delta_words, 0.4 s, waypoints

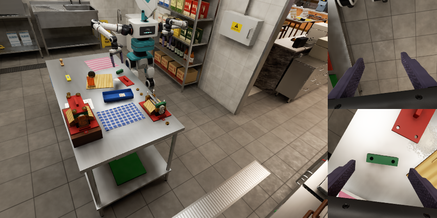R -406 903 1807, 15 98 -9, -55 0 -84, 116. L 103 739 2055, 0 100 0, 83 0 55, 80. Base. Camera 1005, 6 63 77, 99 -10 0

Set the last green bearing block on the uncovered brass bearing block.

R right 3 down 39 near 2 cw 1 L right 0 B500500500
